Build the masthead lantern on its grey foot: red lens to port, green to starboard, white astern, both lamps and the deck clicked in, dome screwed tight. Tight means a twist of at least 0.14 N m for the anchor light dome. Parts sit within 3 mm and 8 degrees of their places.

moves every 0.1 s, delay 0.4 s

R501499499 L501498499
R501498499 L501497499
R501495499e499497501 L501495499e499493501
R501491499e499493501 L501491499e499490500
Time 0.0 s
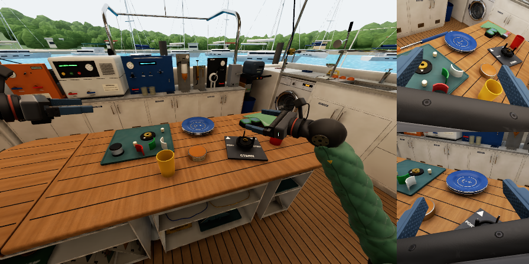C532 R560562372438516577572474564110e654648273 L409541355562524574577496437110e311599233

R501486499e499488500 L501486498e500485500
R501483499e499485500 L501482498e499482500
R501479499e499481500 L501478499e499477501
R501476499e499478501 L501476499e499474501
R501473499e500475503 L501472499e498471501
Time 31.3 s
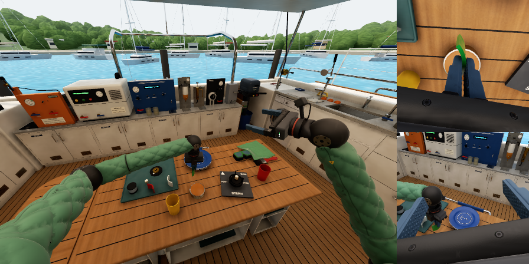C532 R559562370438516577572474564110e653647271 L499668398500600500599500512005e383616338

L566493501501490500500
L565493502501490499500
L567493502501490499500
L565493502501490499500
L563494501501491500500e568490503
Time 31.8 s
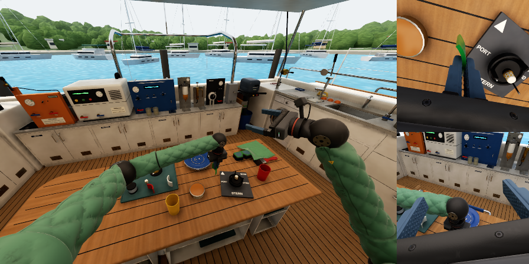C532 R559562370438516577572475564110e653647271 L533666399500600499595500530005e415619348

L551502501501492500500
L538512500501494499500
L520528500
L508536500
L500532500500499500500
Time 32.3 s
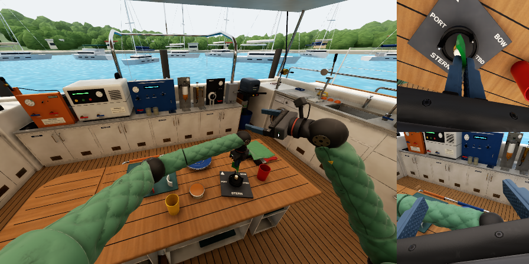C532 R558562370438516577572475564110e652647272 L566663400500600500589500546005e447617351

L499521499
L498510499
hold
hold
hold
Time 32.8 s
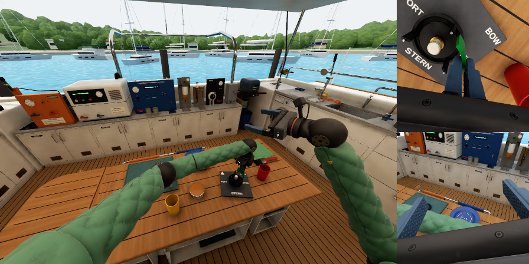C532 R558562370438516577572474564110e652647272 L575678400500600500586500550005e459621347

hold
hold
hold
L498498499
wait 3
L497501498
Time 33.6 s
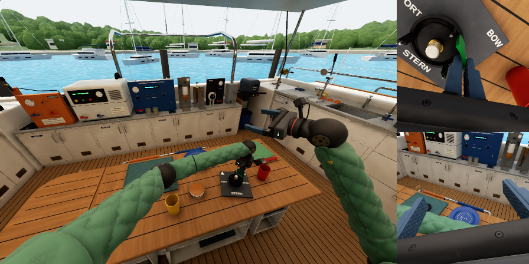C532 R558562370438516577572474564110e652647272 L574680400500600500586500550005e459622347

L495504497
L495506497
L496506497
L497506497
L498506498
L499505498
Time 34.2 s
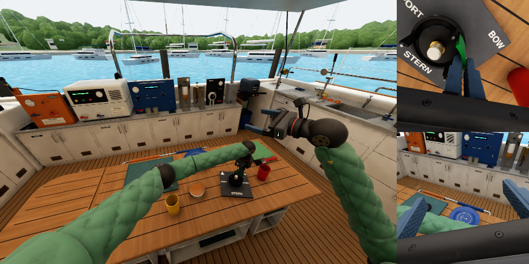C532 R558562370438516577572475564110e652647272 L573681400500600500586500550005e458623346

L500504498
L499502499
L499500499
hold
hold
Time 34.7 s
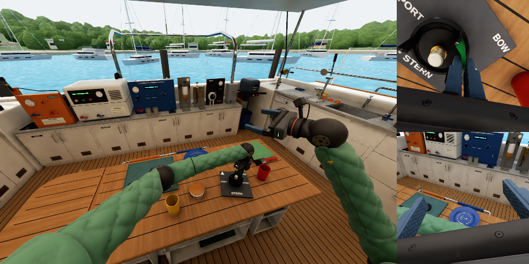C532 R558562370438516577572474564110e652647272 L572684400500600500586500550005e457625345

L499499499500500500514
L499498499
hold
L499497499
hold
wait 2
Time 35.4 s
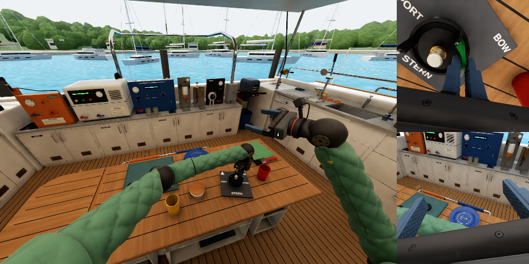C532 R558562370438516577572475564110e652647272 L573685399500600500587500550018e458625345

hold
L499492499
L497484499
L489474498500499500500
L478471497500498500511
L461477496500496500500
L446488494500495500500e452503501
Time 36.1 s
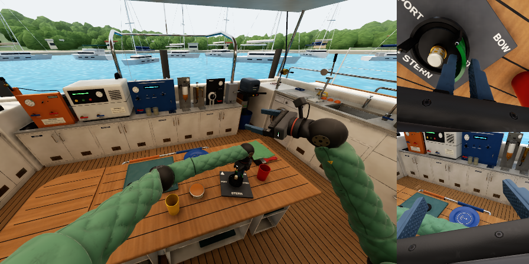C532 R558562370438516577572475564110e652647272 L573684399500600500587500550019e457625346

L436497493500494500500
L433499493500494500500
L432501492499494500500
L432501492499493500500
L431501492499493500500
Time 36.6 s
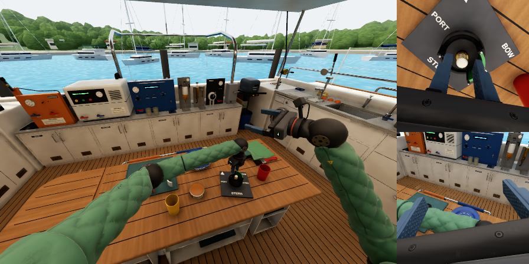C532 R558562370438516577572474564110e652647272 L558674398500600501584500554030e441624348

L431501492499493500500
L430501492500494500500
L432501492500494501500
L432501492499493501500
L433500493499493500500
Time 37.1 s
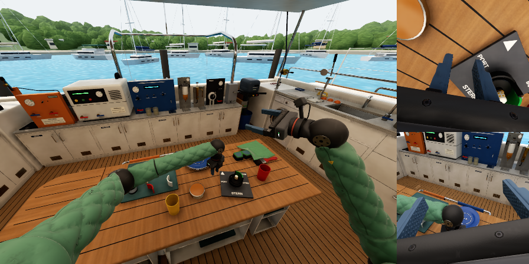C532 R559562370438516577572474564110e653647272 L525674395501600501577499563030e409627342

L432501493500494500500
L433501492500494500500
L433500493500493500500
L431501492499493500500
L432500493500494500500
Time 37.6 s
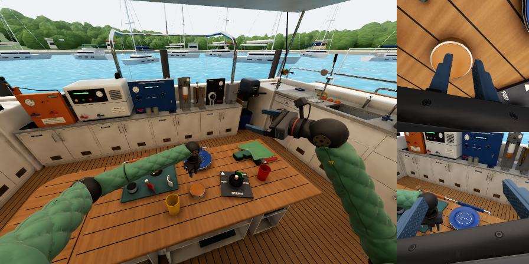C532 R559562370438516577572474564110e653647271 L490675392500600500569500572030e379627329

L432500493500494500500
L432501492500494500500e461482468
L435501493500493500500
L447505493500494501500
L463511494
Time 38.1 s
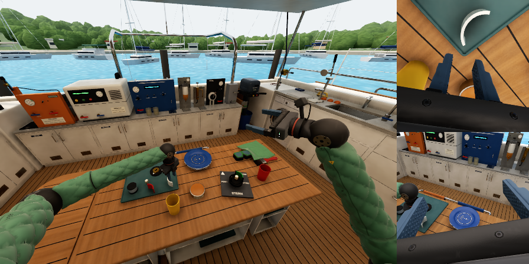C532 R559562370438516577572474564110e654647271 L456676389501600500560499580030e354622313

L479514498500498500500
L491514499
L499509499
hold
hold
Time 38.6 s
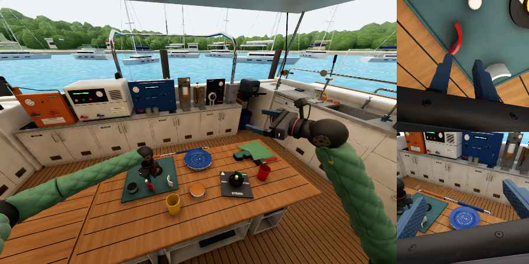C532 R559562371438516577572474564110e654647272 L427679386500600501553500585030e337614298

L500498499
hold
hold
L501499499
L502499499
hold
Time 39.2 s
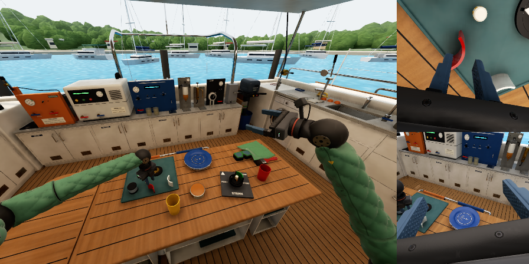C532 R559562371438516577572474564110e654647271 L425683386500600500552499586030e336615296

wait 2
L501502498500503500500
L502506498499506500500
L502516497499507500500
L501523498500505500500
L500523498
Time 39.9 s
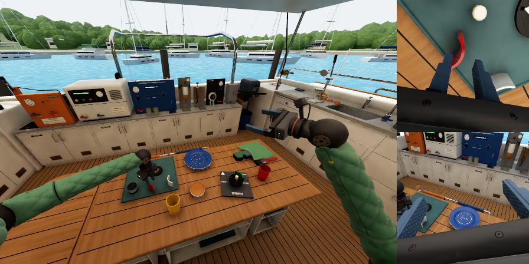C532 R559562371438516577572474564110e654647271 L425683386500600500552499586030e337615296

L500516499
L500507499
L500501499
hold
L501499499500500500470
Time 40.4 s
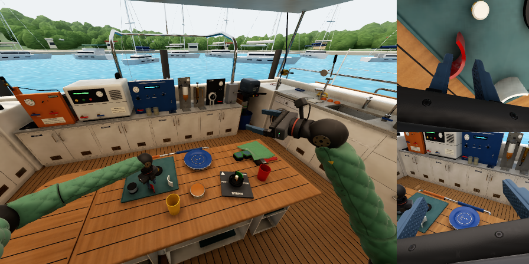C532 R559562371438516577572474564110e654647271 L426692385500600500559500581030e338618296

hold
hold
hold
hold
hold
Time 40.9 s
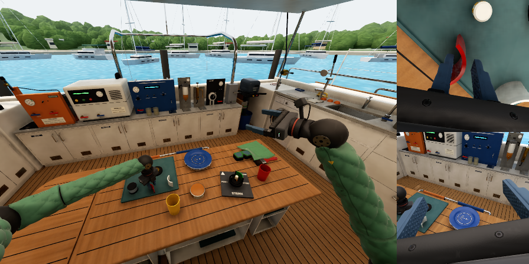C532 R559562371438516577572474564110e654647272 L426694385500600500559500581016e339619296

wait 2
L500493499
L501485499
L505471500500498500500
L511461501500496500500
L524459503500492500500
L539464504500488500500
L553476506500483500500
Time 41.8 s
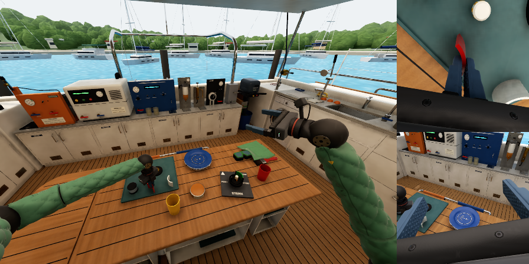C532 R559562371438516577572474564110e654647271 L426692385500600500559500581005e338618296

L560487507500480501500e542518537
L564493508500479501500
L565493508500479500500
L564494507500479499500
L564493507501479499500
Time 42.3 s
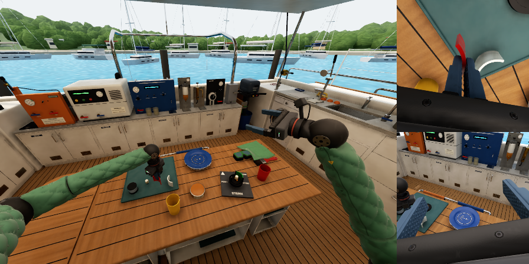C532 R559562371438516577572474564110e654647272 L441675388501600500543500590005e345619305

L564494508501478500500
L564494508500478500500
L564494508500478500500
L563494507501479500500
L564494507501479500500
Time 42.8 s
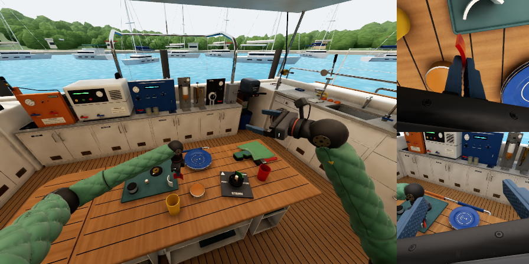C532 R559562371438516577572474564110e654647271 L474672391500600500507500600005e369629321

L563494507501479500500
L563494508501479499500
L563494508501479499500
L564493508500478499500e568499513
L563494507500479500500e567496511
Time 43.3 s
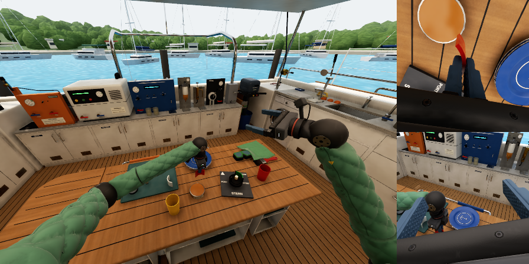C532 R559562370438516577572475564110e653647271 L507670396500600500469500595005e400637332

L558498507501480500500e563496507
L549506506501483500500e555498502
L535517504501488499500
L521527502501493499500
L508527501
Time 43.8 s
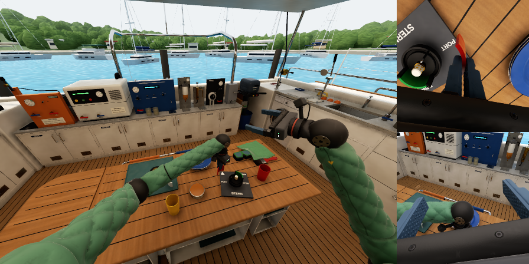C532 R559562370438516577572475564110e652647271 L539668400500600500436500577005e432638338

L502518500501499500500
L499508499
hold
L499499499500500499500
hold
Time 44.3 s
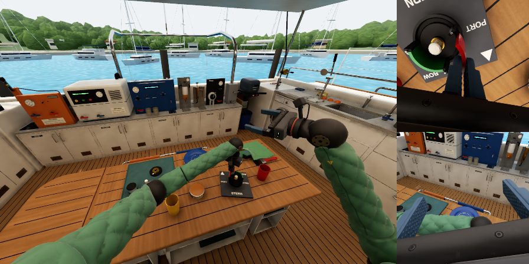C532 R558562370438516577572475564110e652647272 L556677402500600500422500563005e448640337

hold
L500501498
L501504496
L502506496
L502506497499500500500
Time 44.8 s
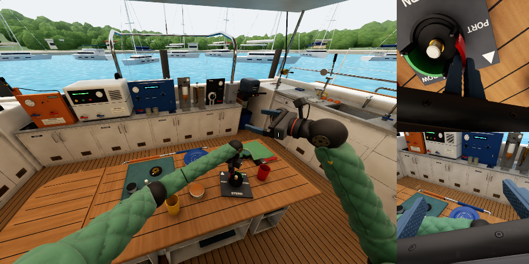C532 R558562370438516577572474564110e652647272 L556680402501600501422500562005e448641336

L501506498
L500506498
L499505498
L499504499
hold
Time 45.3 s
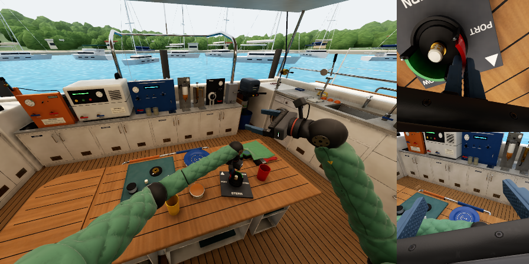C532 R558562370438516577572474564110e652647272 L557683401501600500422500562005e449642335

L499501499
hold
hold
L499499499500500500514
L499498499
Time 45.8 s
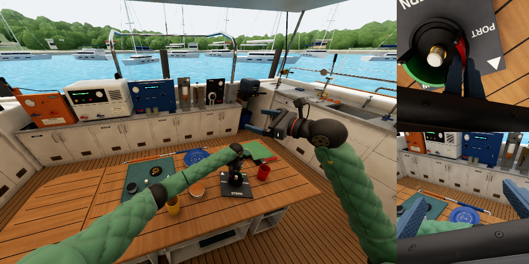C532 R558562370438516577572474564110e652647272 L557685401501600500422501562005e450643335

hold
hold
hold
hold
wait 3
L498498499
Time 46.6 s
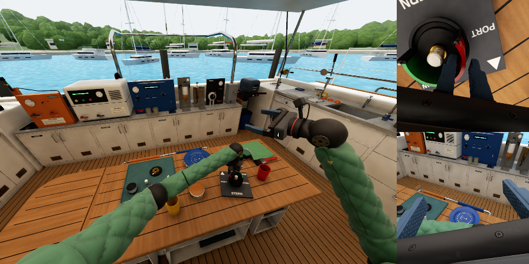C532 R558562370438516577572475564110e652647272 L557685401501600500422500562019e450643334

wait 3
L498493499
L497486498
L492476498500498499500
L484471498500495500500
L469476498500490500500
L457487496500487500511e470506497
